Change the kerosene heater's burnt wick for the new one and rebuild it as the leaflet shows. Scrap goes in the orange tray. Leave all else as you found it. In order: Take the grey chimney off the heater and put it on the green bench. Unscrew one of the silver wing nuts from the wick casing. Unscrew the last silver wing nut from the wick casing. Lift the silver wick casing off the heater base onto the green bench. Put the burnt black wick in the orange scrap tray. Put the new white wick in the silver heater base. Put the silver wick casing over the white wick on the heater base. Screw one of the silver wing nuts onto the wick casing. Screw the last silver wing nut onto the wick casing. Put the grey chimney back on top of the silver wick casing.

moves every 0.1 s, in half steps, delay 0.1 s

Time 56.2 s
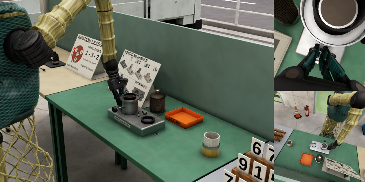C522 R477705725525595483426508434012e451533710

R500500500487456506500
R498500499476420513500
R500500500473402518500
R502500501473398518500e565510459
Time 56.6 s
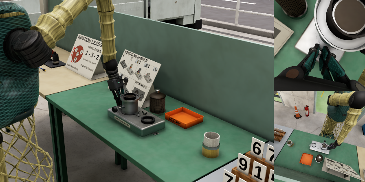C522 R476705725526595483449498414013e455533707

R502500501473398518500
R500500500473398518500
R498500499473398518500
R498500499471398517500e541514472
